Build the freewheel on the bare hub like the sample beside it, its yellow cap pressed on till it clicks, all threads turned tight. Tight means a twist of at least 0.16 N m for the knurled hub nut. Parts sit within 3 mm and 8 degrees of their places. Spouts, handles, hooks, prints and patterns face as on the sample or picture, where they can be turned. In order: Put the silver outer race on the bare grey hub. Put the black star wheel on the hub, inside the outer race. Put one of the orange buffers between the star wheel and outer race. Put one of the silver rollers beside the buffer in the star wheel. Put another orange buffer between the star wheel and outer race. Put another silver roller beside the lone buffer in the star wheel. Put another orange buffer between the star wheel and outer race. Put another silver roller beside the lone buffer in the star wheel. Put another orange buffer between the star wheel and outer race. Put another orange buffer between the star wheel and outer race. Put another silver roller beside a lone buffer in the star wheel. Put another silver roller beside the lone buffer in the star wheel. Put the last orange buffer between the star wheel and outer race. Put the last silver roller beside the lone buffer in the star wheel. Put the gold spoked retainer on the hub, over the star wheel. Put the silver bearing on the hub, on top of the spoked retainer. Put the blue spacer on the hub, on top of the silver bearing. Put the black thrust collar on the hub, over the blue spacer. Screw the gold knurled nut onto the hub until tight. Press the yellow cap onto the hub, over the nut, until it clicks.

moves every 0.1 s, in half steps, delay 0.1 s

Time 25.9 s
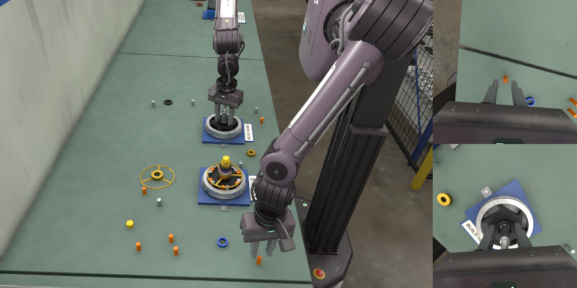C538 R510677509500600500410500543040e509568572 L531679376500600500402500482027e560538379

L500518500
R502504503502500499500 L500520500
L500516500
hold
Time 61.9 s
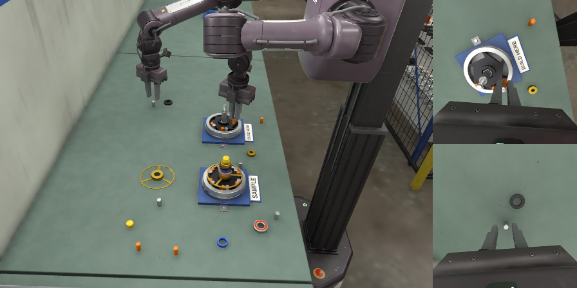C538 R442679546499600500586500450029e509582565 L519669502500600499587500451009e505570437

hold
L502498499
hold
hold
R507496499
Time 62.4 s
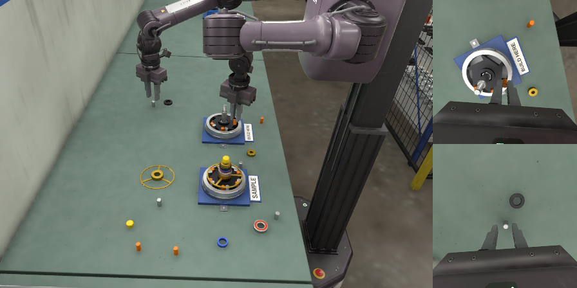C538 R442679546499600500587500450029e509582565 L519670503500600500587500450009e505570438

L500500497
R507496499
hold
hold
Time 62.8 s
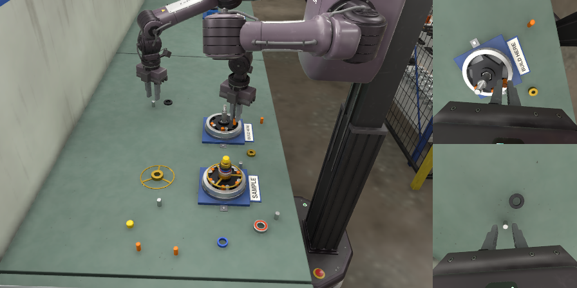C538 R442678546500600500587500450029e509582566 L519670503500600500587500450009e505570438

L500500500
L501504502500502503500
L503512500
L502518499
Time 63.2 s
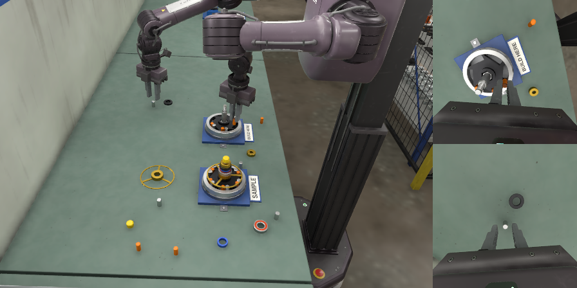C538 R442678546500600500587500450029e509582566 L519671503499600500586501450009e505571439

L502520499
L502520499
L502520499
L503518500
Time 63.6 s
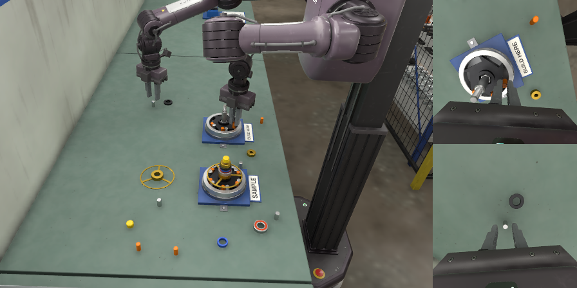C538 R442678546499600500587500450029e509582566 L519675503499600499586501450009e505574439

L503512500
hold
hold
R504508499
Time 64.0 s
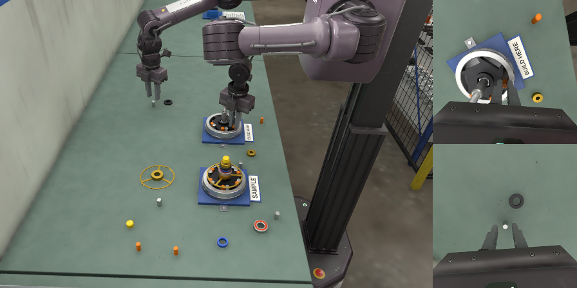C538 R442678546499600500587500450029e509582566 L519677503499600500586501450009e505575440

R506518498
R506520498
R504516499502500499500
hold
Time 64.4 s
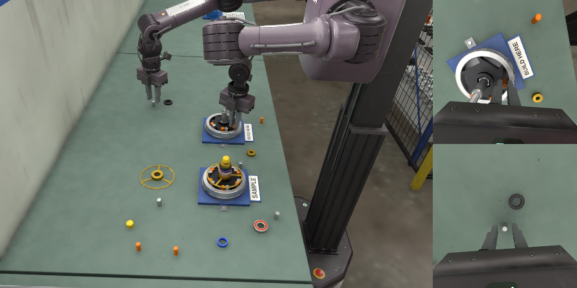C538 R442682546500600500586500450029e510585562 L519677503499600500586501450009e505575440

hold
hold
R507498502500500500479 L502500499500498500509
hold
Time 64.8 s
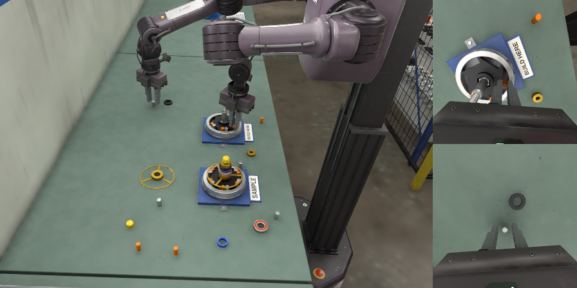C538 R442683546500600500587500450029e510585561 L519677503499600500586501450009e505575440

hold
hold
L502500499
hold
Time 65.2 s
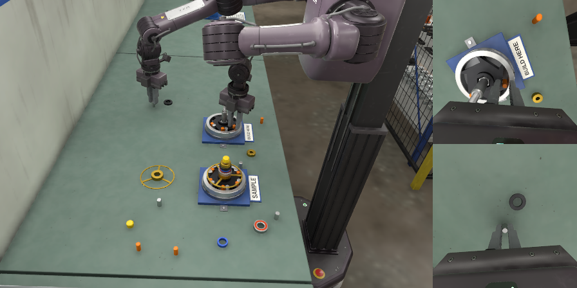C538 R442683546500600500587500450012e510585561 L519677503499600500587500450018e505575439

R516488498 L498490491
R531468494 L490472477
R553460486 L475468459500496500500
R579464478 L462478436500488500500
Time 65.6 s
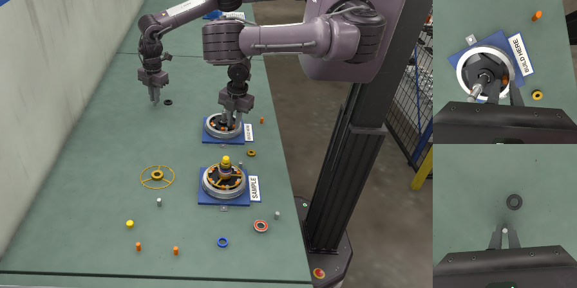C538 R444680545500600500587500450012e510583568 L517675501499600500587501450018e505573437

R596472470 L454488419500482500509e516478424
R601478466 L449496413500480500500e523482423
R605484465 L448502411500480500500
R605486465e515486534 L448504411500480500500
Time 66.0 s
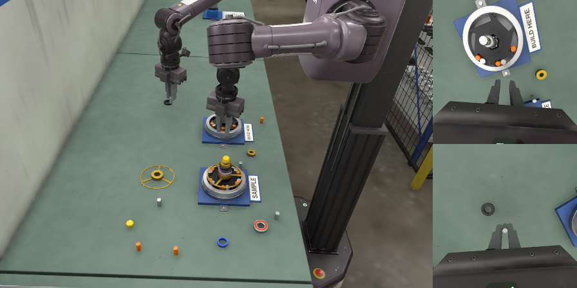C538 R463674540500600501586501450012e514580586 L507672485499600499592500461018e508568420

R605488468e510480525 L446502413500480500500
R605488468e506480518 L447502414500480500500
R606488469e503480510 L449504413500480500500
R603486469e501488504 L450502412498482501500
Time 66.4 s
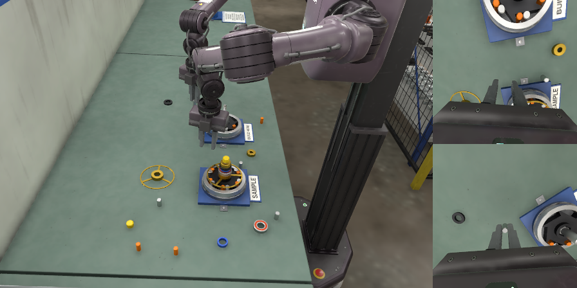C538 R488671531500600500586501450012e518575594 L494673463500600500597500477027e517566402

R605486468e495482494 L455502408498480501500
R605488468e490484485 L464502406500480500500
R600486462e484484470 L474502403500480500500
R595486453e476482453 L486502399500480500500
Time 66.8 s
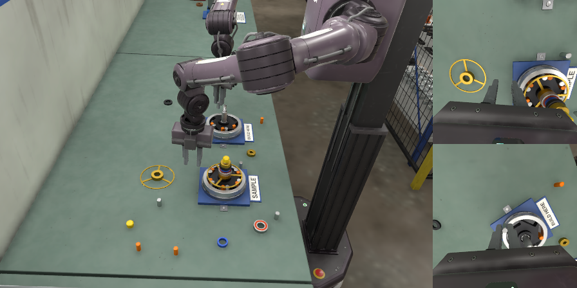C538 R508668525500600500586500450012e517572593 L485674445500600500600500490027e523566395

R575486440e468476428 L493502398500480500500
R542486424e469472410 L496502398498480501500
R510498429e477488416 L496504398498480501500
R492520455 L496502398500482500500
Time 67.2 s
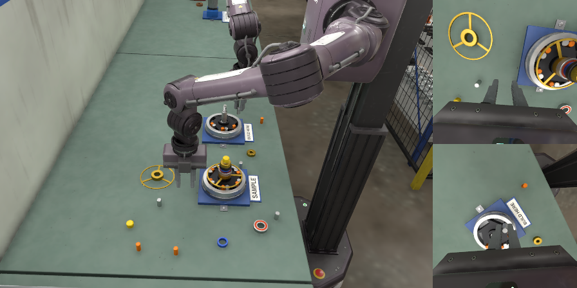C538 R523666510500600501587500450012e509567573 L482675420500600499600500507027e535566384

R488528482 L496502401500482500500e536516474
R494516499 L497500403500480500500
L500502403500480500500
L497504403498480501500
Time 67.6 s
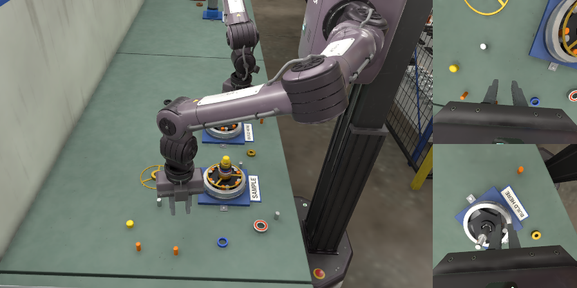C538 R521670506501600500586500450012e509570571 L481676398500600500598500522027e543568379

L498508414498482501500
L499512437500486500500
L499512463500492500500
hold
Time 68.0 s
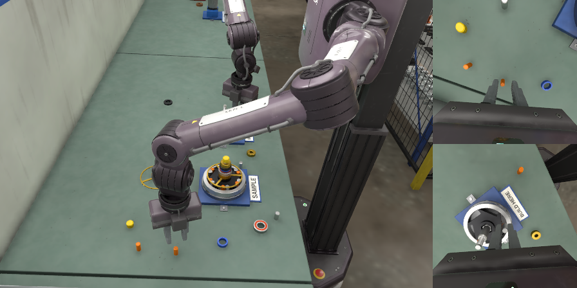C538 R521670505500600500587500450012e509570571 L480678381500600501594500534027e544570378

L503498500
L502496503
hold
hold
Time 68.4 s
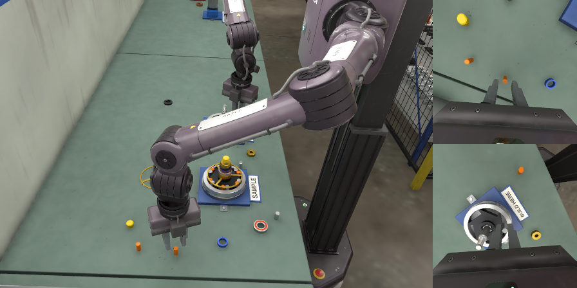C538 R521670506500600500587500450012e509570571 L480679380500600500594500534027e544570378

hold
R498500501 L502498503
hold
hold
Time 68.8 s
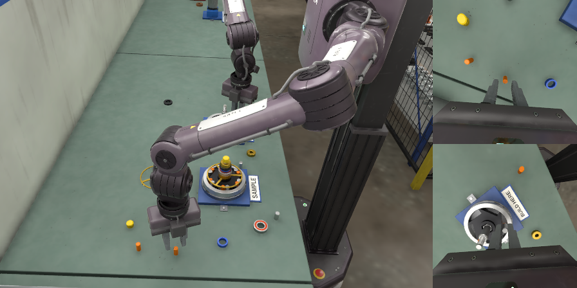C538 R521670506500600500587500450012e509570571 L480679380500600500594500534027e544570378

L502496503
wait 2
R501502502498500501500
R502504503
R502510503498500501500
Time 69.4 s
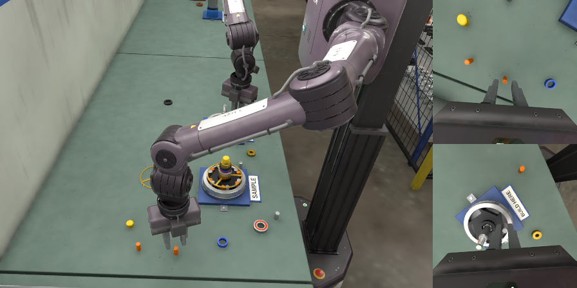C538 R521670506500600500587500450012e509570571 L480679380500600500594500534027e544570378

R502516503
R502520503
R501520502
R501520502
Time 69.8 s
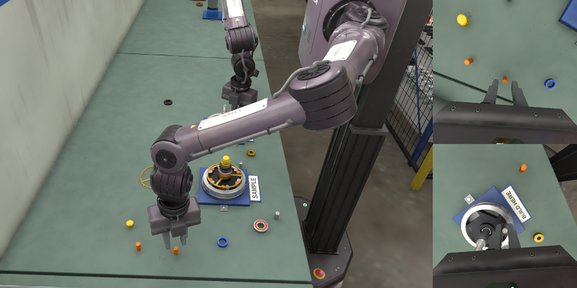C538 R521674506500600500587500450012e509572571 L480679380500600500594500534027e544570378

R501518502
R502512503
hold
hold
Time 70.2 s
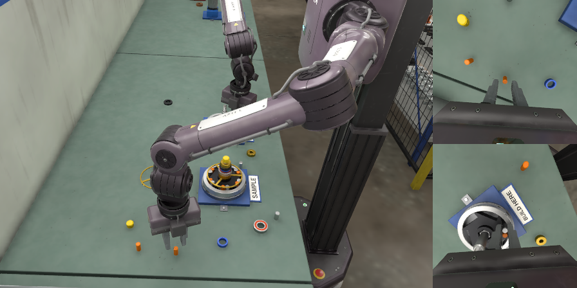C538 R521677506500600499587500450012e509574571 L480678380500600500594500534027e544570378

L502510503
L502520503
L503520500
L503514500498498501500
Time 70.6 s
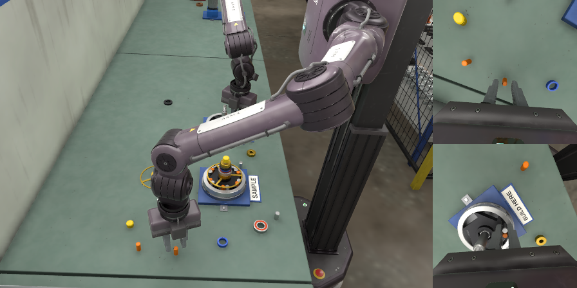C538 R521677506500600499587500450012e509574571 L480682380500600500594500534027e543571379

L503506500
L502500503500500500500
hold
R501502502500500500510 L501498502500500500480
R501502502500500500509
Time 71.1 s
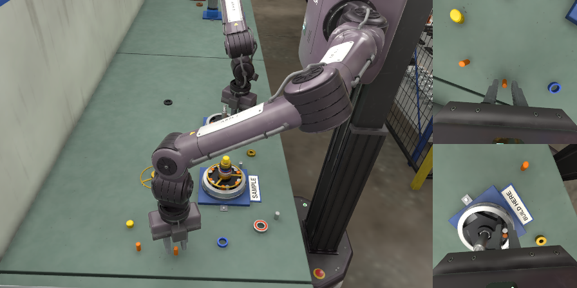C538 R521677506500600499587500450012e509574571 L480683380500600500594500534027e543572379

hold
hold
hold
hold
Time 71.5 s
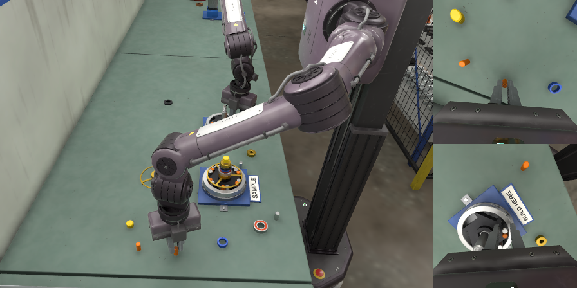C538 R521678506500600499587500450020e509575571 L480683380500600500594500534010e542572379

R504494505 L504494505
R502478516 L503478520
R500464533500498500500 L503462539500502500500
R502462560500492500500e512464557 L505460570500510500500
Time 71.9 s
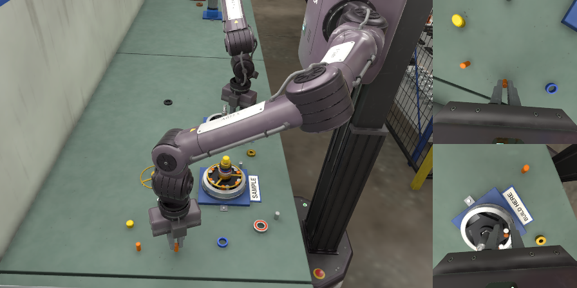C538 R521673509500600500587500451021e510572575 L480679384500600500594500534010e544570378

R500468584500486500507e524460578 L507470596500516500500e491494505
R500476597500482500500e537466591 L506480607500520500500e476490514
R500482600500480500500e546474594 L507488609499520498500e463490521
R499486598500482500500e555478592 L505488609500520500500e461494525
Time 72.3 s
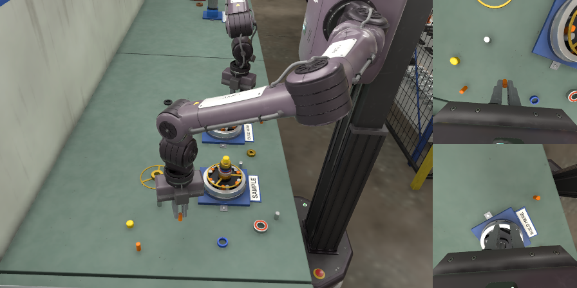C538 R521668526500600499592500460021e515566589 L481675403500600500597500522010e542569379

R500486597500482500500e565478591 L506490607500520500500e458494531
R501486598502482499500 L508490606500520500500e452498536
R501486598502482499500e586500585 L507488609500520500500e449500538
R500486600501482502500e599514583 L509488608500520500500e448500541
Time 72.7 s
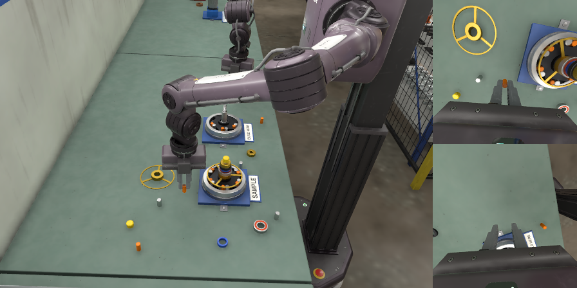C538 R520665547500600499596500473028e530561609 L482673427500600499600500507010e534567385

R500486600501482502500 L512488608502518499500e449500548
R500484600502482499500 L516490607502518499500e450502553
R499484598502482499500 L521490606500520500500e451500554
R499486595501480502500 L522490602501520502500e455502559
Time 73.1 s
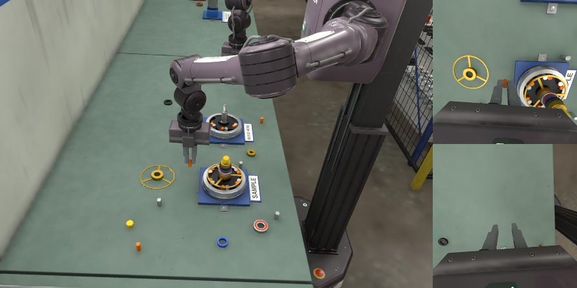C538 R520662569500600499599500486028e552563625 L485671450500600500600500493010e523567395

R501488588501482502500 L525490603501520502500e455500566
R502494570502486499500 L528490603500520500500
R499498547502490499500 L526488604500520500500
R499500524 L527490601502520499500
